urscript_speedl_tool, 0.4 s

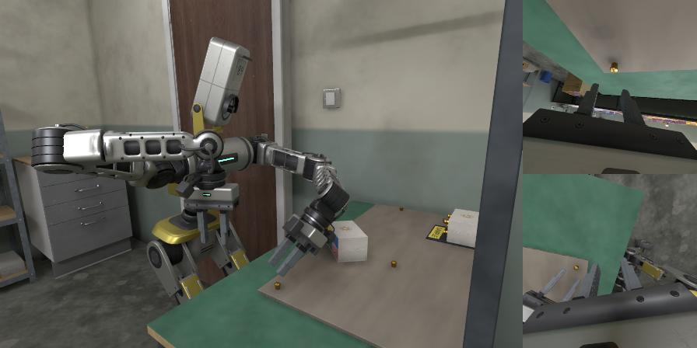R -114 280 637, 0 100 0, -97 0 23, 36. L 27 364 658, -67 70 -25, 35 0 -94, 40. Base. Camera 434, -1 21 98, 100 3 0

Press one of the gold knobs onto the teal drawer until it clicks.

speedl(in_tool([0.000, 0.000, 0.000, 0.00, 0.00, 0.00]), a=5) # right
rq_move(171) # right
speedl(in_tool([0.006, 0.000, 0.006, 0.00, 0.00, -0.01]), a=5) # left
rq_move(163) # left
set_base([0.000, 0.000, 0.000])
